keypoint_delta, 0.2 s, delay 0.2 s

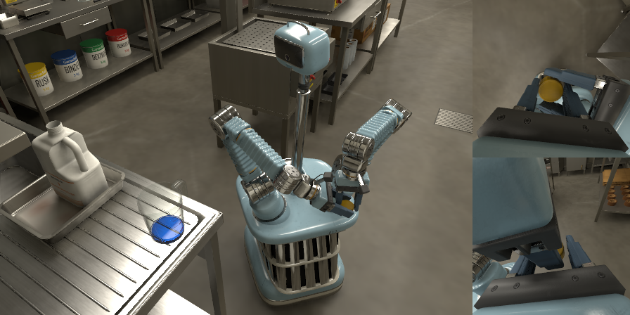R 328 852 791, 88 46 -11, -12 0 -99, 58. L 327 850 789, -2 99 -12, -99 0 12, 47. Camera 1704, -2 63 78, 100 4 0

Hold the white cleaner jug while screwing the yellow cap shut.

R452500506499500500499499500 L499459499510501499491501502
